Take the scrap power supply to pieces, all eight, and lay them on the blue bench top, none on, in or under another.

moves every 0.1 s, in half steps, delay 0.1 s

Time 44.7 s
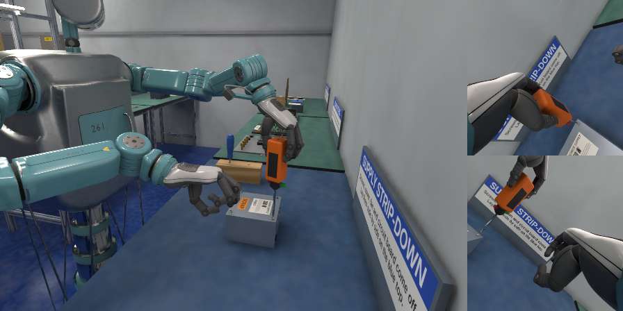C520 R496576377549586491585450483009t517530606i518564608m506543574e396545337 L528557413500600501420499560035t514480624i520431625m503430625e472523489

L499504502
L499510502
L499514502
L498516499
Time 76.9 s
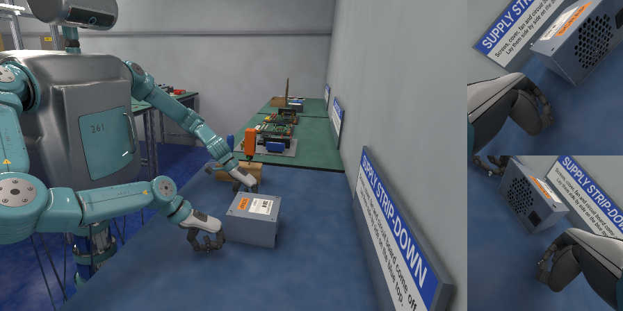C520 R485624406509600500600491504000t517535606i519553608m506543568e408561352 L513624472508600497408508539000t518465606i519446608m506456568e454567548

R500500500
hold
hold
hold
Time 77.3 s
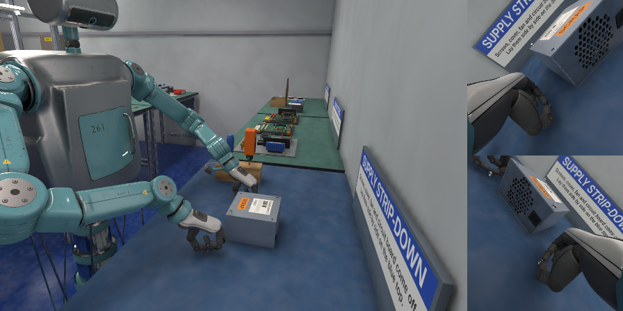C520 R485624406508600500600492504000t517535606i519553608m506543568e408561352 L513624472508600497408508539000t518465606i519446608m506456568e454567548

Li500501500
Rt500501500i500499500 L500502500t500499500
Rt500499500i500501500 Lt500501500i500499500
hold
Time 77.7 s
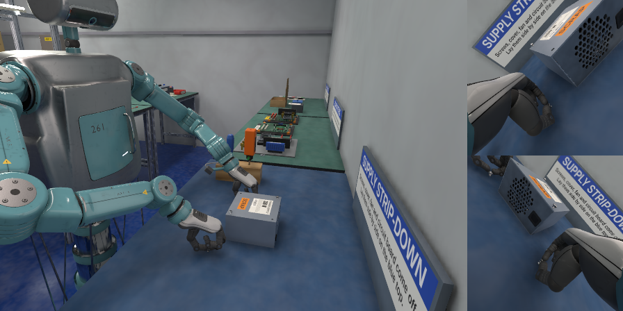C520 R485624406508600500600492505000t517535606i519553608m506543568e408561352 L513624472508600497408508539000t518464606i519446608m506456568e454567548

Rt500498500i500502500 Lt500503500i500498500
Rt500495501i499508500m500500502 Lt500503500i499497500
Rt500493500i499511499 Lt500507500i499491500m500500502
Rt500496500m500500502 Lt500504500m500501503
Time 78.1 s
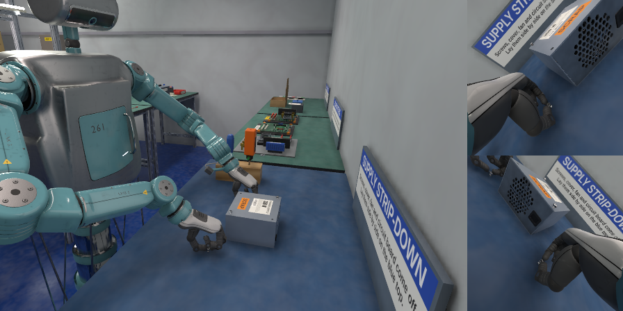C520 R485624406508600500600492505002t517532606i519555608m506543569e408561352 L513624472507600497408508539001t517467606i519444608m506456568e454567548

Rt500500499m500500502 Lt500502500m500501503
Rt500502500m500500504 Lm500500502
Lm500499503
R501488502 L501486497
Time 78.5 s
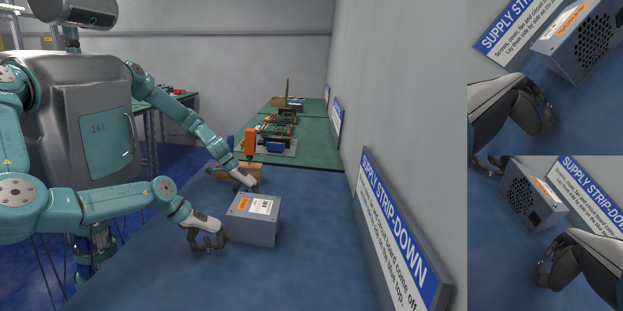C520 R485624406508600500600492505010t517529606i518564607m506543572e408561352 L513624472507600497408508539008t517470606i518436608m506457571e454567548

R503472503 L505468494
R512452513500498500500 L517452482500508500500
R525438528500494500500 L532444463500516500500
R537432539500492500500 L545444448500520500500
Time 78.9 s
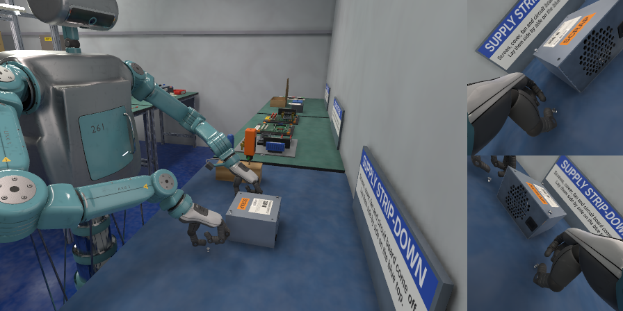C520 R487617408508600501599492506009t517530606i518565607m506543574e411558352 L516617469508600496410508542009t518470606i518436608m506456574e458564546

R540432542500492500500 L550448445500522500500
R540436542500490500500e549466522 L550450445500522500500
R540436542500490500500 L549450443499522498500
R534446535500492500500 L549450443499522498500
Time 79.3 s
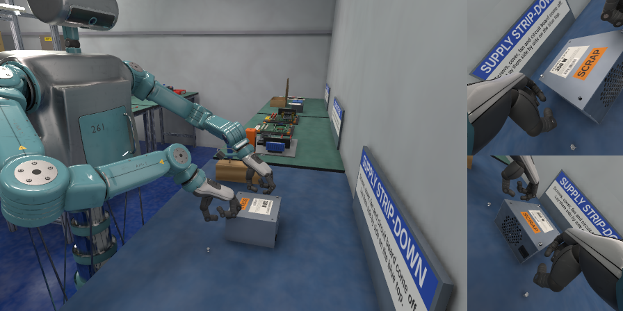C520 R495602417508600501599491513009t517530606i518565607m506543574e421551357 L526606457507600496417508556009t518470606i518436608m506456574e467557535

R525460526500494500500 L550452445499522498500
R515478514 L542458453500518500500
L531468465500514500500
L517482480
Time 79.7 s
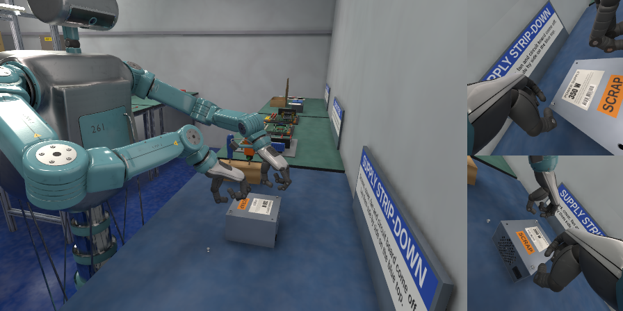C520 R500595422508600501598492516009t517530606i518565607m506543574e425549360 L535596447506600495426508567009t518470606i518436608m506456574e472550523

R500500500 L506494494499502498500
hold
hold
R499508498500508500500 L498508501500508500500
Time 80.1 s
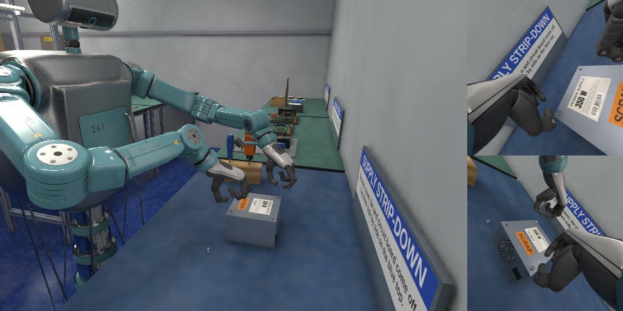C520 R500595422508600501598492516009t517530606i518565607m506543574e425549360 L537595445507600494428509569009t518470606i518436608m506456574e472550522

R499516498500518500500 L497518499500518500500
R499526498499530498500 L497528499498528501500
R499532498499534498500 L497534499498534501500
R499530498500526500500 L500530500500526500500
